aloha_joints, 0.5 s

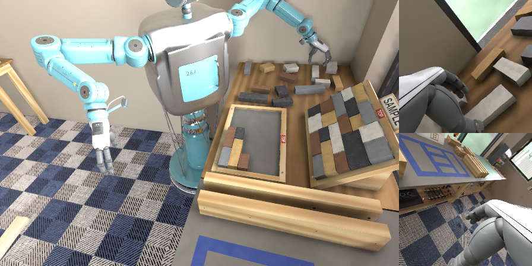R joints 58 111 -60 133 59 -54 66, 380 -475 164, 0 0 -100, 91 -42 0, 96, tips 15 -12 123, 21 106 124, 4 106 125. L joints 81 123 -106 94 86 -22 18, 217 720 66, 0 1 -100, -76 -65 -1, 58, tips 15 -10 124, 21 -83 125, 4 -84 125. Torso joints 260. Base. Camera 1003 -420 715, -68 30 -67, 48 87 -10
[1.413, 2.149, -1.849, 1.643, 1.509, -0.376, 0.308, 0.61, 0.015, -0.010, 0.124, 0.021, -0.083, 0.125, 0.004, -0.084, 0.125, 1.017, 1.944, -1.048, 2.323, 1.027, -0.935, 1.155, 1.00, 0.015, -0.012, 0.123, 0.021, 0.106, 0.124, 0.004, 0.106, 0.125, 0.260, 0.000, 0.000, 0.000]

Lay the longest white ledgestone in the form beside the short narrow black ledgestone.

[1.425, 2.104, -1.931, 1.607, 1.471, -0.305, 0.353, 0.51, 0.015, -0.016, 0.124, 0.021, -0.078, 0.125, 0.004, -0.079, 0.125, 1.017, 1.944, -1.047, 2.323, 1.027, -0.936, 1.155, 1.00, 0.015, -0.012, 0.123, 0.021, 0.106, 0.124, 0.004, 0.106, 0.125, 0.260, 0.000, 0.000, 0.000]
